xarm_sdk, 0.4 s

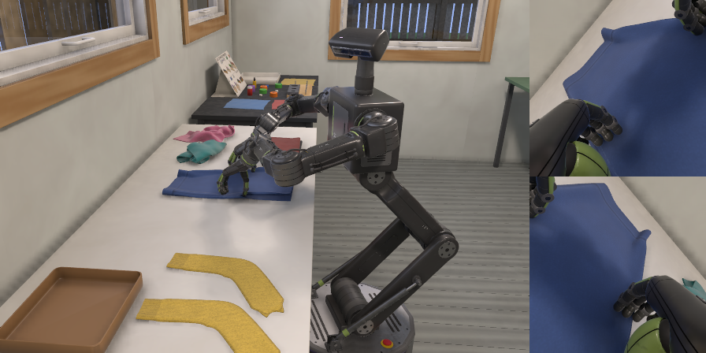R 404 -280 825, 0 -6 -100, 100 -6 0, 60, tips 15 9 124, 20 84 125, 4 84 125, -12 85 122, -27 87 109. L 464 -80 820, 2 4 -100, -85 53 0, 60, tips 15 -10 124, 21 -84 126, 4 -84 125, -13 -85 122, -27 -87 109. Base. Camera 641 1518 1534, -16 -91 -38, -98 18 0
right.set_servo_cartesian([403.9, -279.8, 824.7, 179.7, 3.3, 86.4])
right.set_gripper_position(529)
right.move_thumb(15.1, 9.4, 124.4)
right.move_index(20.5, 84.1, 125.3)
right.move_middle(4.5, 84.2, 125.3)
right.move_ring(-12.1, 85.5, 121.6)
right.move_little(-27.4, 86.6, 109.1)
left.set_servo_cartesian([463.6, -80.3, 819.9, 179.8, 2.9, -121.9])
left.set_gripper_position(528)
left.move_thumb(14.7, -9.5, 124.3)
left.move_index(21.1, -84.3, 125.5)
left.move_middle(4.2, -83.9, 125.1)
left.move_ring(-12.8, -84.9, 121.9)
left.move_little(-27.5, -86.9, 109.1)
base.move(0.0, 0.0, 0.0)

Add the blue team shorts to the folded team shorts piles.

right.set_servo_cartesian([403.8, -279.8, 822.7, 179.7, 3.2, 86.4])
right.set_gripper_position(528)
right.move_thumb(15.2, 9.1, 124.4)
right.move_index(20.5, 83.9, 125.3)
right.move_middle(4.5, 84.0, 125.3)
right.move_ring(-12.1, 85.3, 121.6)
right.move_little(-27.3, 87.2, 109.0)
left.set_servo_cartesian([463.6, -80.6, 818.1, 179.8, 2.9, -121.9])
left.set_gripper_position(525)
left.move_thumb(14.7, -9.4, 124.3)
left.move_index(21.0, -83.9, 125.5)
left.move_middle(4.2, -84.1, 125.1)
left.move_ring(-12.8, -85.1, 122.0)
left.move_little(-27.1, -86.8, 109.0)
base.move(0.0, 0.2, 0.0)
